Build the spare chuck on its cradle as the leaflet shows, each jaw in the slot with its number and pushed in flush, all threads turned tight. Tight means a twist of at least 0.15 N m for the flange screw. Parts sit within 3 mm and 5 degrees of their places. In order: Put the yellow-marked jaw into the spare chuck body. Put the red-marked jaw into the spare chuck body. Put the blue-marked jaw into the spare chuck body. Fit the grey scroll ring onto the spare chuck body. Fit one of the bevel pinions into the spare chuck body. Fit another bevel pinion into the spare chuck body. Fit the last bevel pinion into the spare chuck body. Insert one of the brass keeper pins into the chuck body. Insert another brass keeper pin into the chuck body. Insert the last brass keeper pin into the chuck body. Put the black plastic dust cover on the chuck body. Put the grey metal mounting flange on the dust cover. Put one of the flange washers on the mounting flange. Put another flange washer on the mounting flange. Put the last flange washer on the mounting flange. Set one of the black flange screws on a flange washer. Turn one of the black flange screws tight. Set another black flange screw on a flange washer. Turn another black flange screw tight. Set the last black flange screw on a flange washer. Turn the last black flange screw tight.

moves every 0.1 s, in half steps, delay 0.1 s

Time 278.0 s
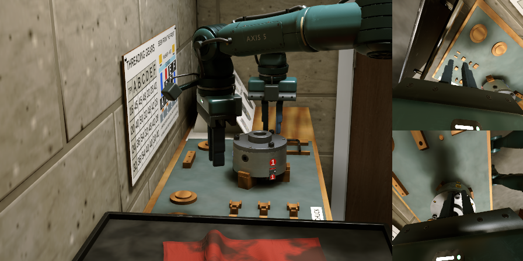C518 R544597554500600500598500481019e579548621 L507587478500600500480500598021e564520430

R498500499500500500500
hold
R500500500
hold
R500500500500492500500
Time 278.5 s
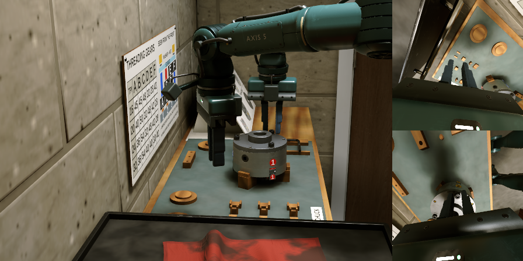C518 R544597554500600500598500480019e579548621 L507587478500600500480500598021e564520430

R500500500500450500500
R500500500500408500500
R500500500500388500500
R500500500501382498500e498490499
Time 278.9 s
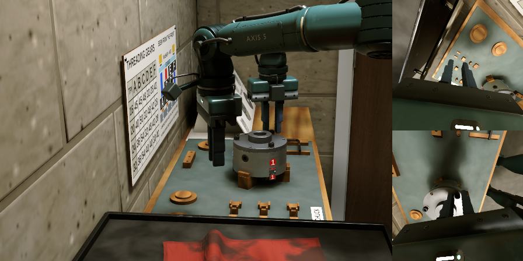C518 R544597554500600500593500537019e579547621 L507587478500600500480500598021e564520430

R500500500501384498500
R500500500498384499500
R500500500498384499500
R500500500501382498500e501492503
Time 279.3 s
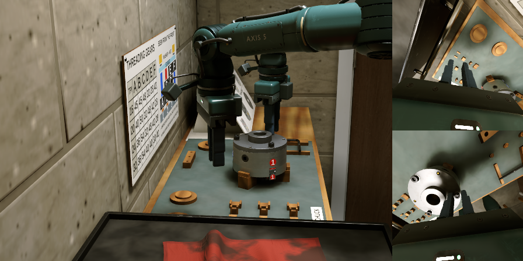C518 R544597554500600500531500595019e579546621 L507587478500600500480500598021e564520430

R501500498501382498500
R501500498501384498500
R500500500498384499500
R500500500498382499500e501494503
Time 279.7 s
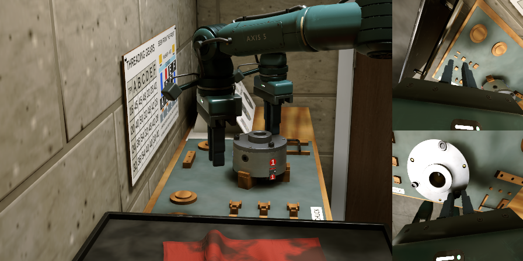C518 R544597554500600500446500584019e579546621 L507587478500600500480500598021e564520430

R500500500500382500500
R500500500501382498500
R500500500501382498500
R500500500500384500500e501492503
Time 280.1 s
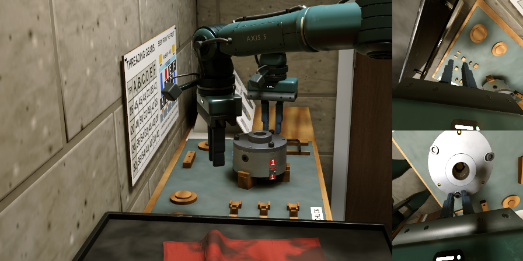C518 R544597554500600500401500511019e579545621 L507587478500600500480500598021e564520430

R500500500500384500500
R500500500501384498500
R500500500499382497500
R500500500498384499500e500494500
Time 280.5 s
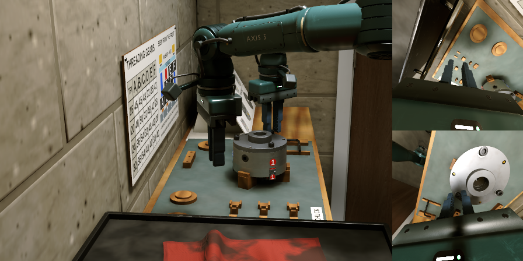C518 R544597554500600500428501431019e579544621 L507587478500600500480500598021e564520430

R500500500498384499500
R500500500500382500500
R500500500500384500500
R500498500500384500500e500496500
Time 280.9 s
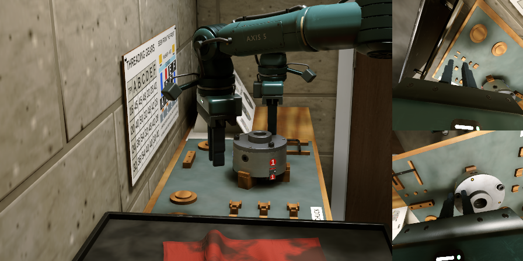C518 R544597554500600500507500400019e579543621 L507587478500600500480500598021e564520430

R500500500500382500500
R500500500501392498482
R500502500501432498500
R500500500498476499500
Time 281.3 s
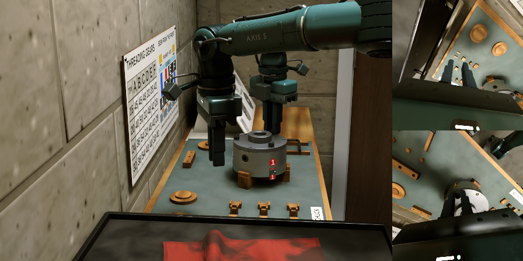C518 R544597554500600501572501430013e579543621 L507587478500600500480500598021e564520430

hold
R500500500500508500500
R500500500500550500500e497494496
R500498500500594500500
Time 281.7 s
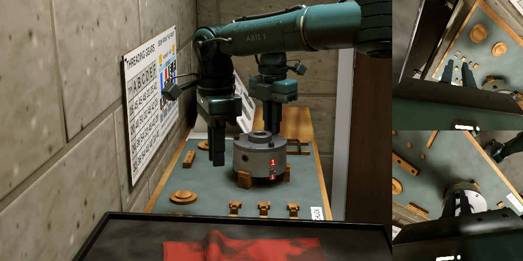C518 R544597554500600500561500421012e579543621 L507587478500600500480500598021e564520430

R500498500501612503500
R500496500501616503500
R500496500500616500500e500498500
R499496502500616500500
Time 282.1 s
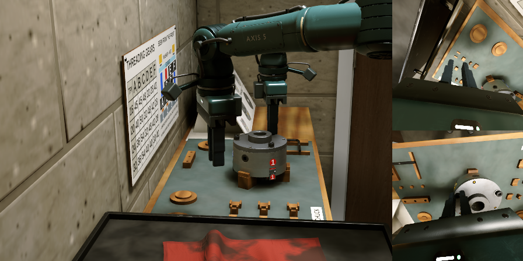C518 R544597554500600500480500402012e579543621 L507587478500600500480500598021e564520430

R499494502502616501500
R499494502502618501500e501498503
R499494502502618501500
R501494503502616501500
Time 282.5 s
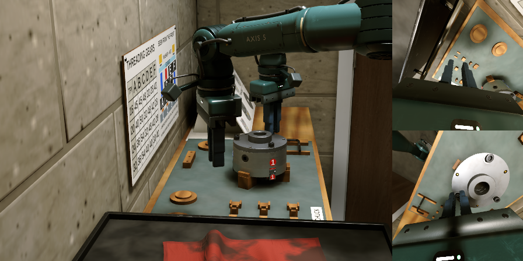C518 R544597553500600500412500453012e579544621 L507587478500600500480500598021e564521430

R501494503502618501500
R501494503502618501500e500494500
R501494503502616501500
R503494504502616501500
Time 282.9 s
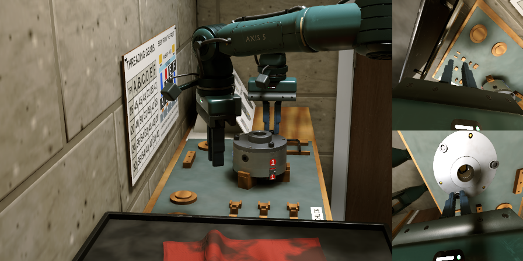C518 R544597553500600500408500538012e579544621 L507587478500600500480500598021e564520430

R503494504502618501500
R503494504500618500500e500500500
R503494504500616500500
R503494504500616500500
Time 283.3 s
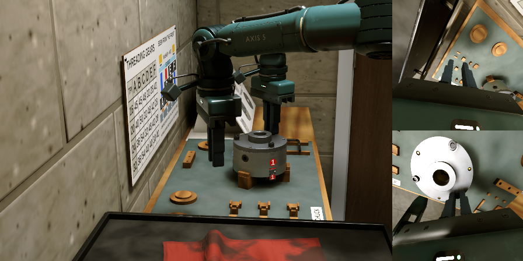C518 R544597554500600500471500596012e579545621 L507587478500600500480500598021e564520430

R504494502502616501500e500498500
R504494502502616501500
R502494501500618500500
R501494503500620500500e500502500
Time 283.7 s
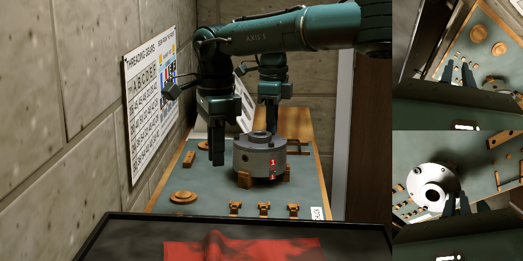C518 R544597554500600500554500584011e579546621 L507587478500600500480500598021e564520430

R501496503500620500500
R501496503502618501500e500500500
R501498503502618501500
R502498501502610501500
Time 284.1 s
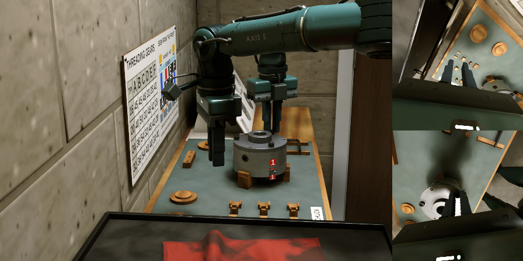C518 R544597554500600500599500512011e579547621 L507587478500600500480500598021e564520430

R500498500500570500500
R500498500500526500500
hold
hold
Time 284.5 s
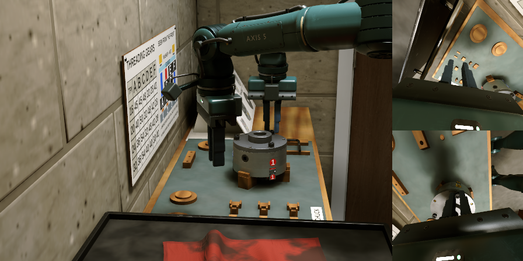C518 R544596554500600500598500482011e579548621 L507587478500600500480500598021e564520430

R500498500500502500510
R500498500500502500509
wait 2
R500498500
R500482500e499484502
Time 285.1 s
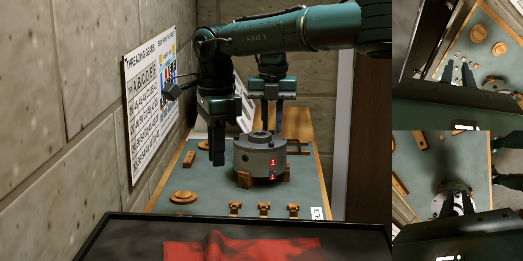C518 R544596554500600500598500481020e579547621 L507587478500600500480500598021e564520430

R504464502500500500540
R517450514
R532440529
R549442545e530470550
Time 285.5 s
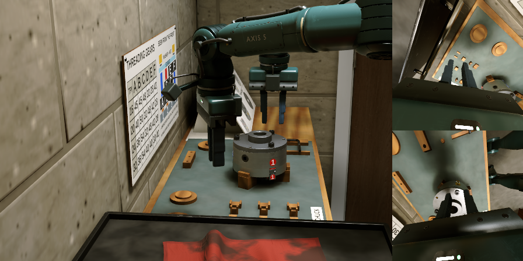C518 R547588556500600500598500481038e581542625 L507587478500600500480500598021e564520430

R557446554e545454563
R560448557e550450559
R559450555e555448555
R549460545e550456546
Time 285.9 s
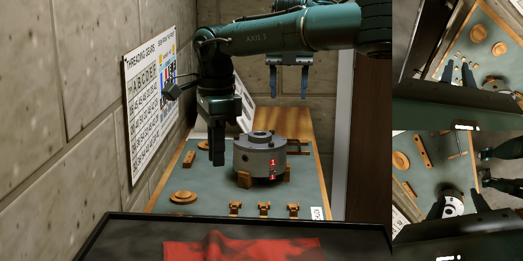C518 R559576568499600501598501481060e591532637 L507587478500600500480500598021e564520430

R534474530498500499500e538470530
R517488514e520482513
R504496505e505494503
hold
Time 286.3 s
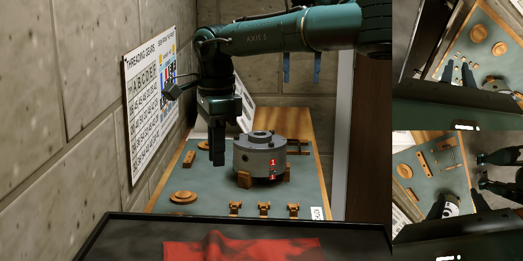C518 R565571574500600500598500481060e597527642 L507587478500600500480500598021e564520430

hold
hold
hold
hold
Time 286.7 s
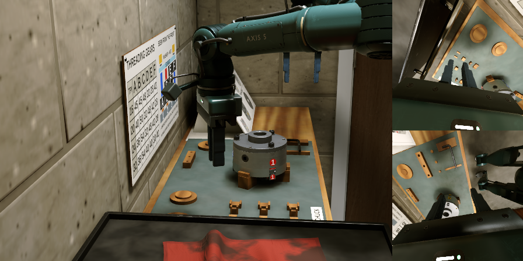C518 R565571574500600500598500481060e596528642 L507587478500600500480500598021e564520430

hold
hold
hold
hold
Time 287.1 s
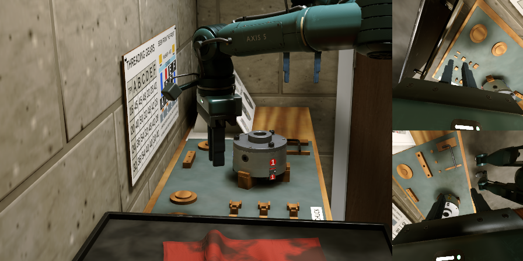C518 R565571574500600500598500481060e596528641 L507587478500600500480500598021e564520430

done
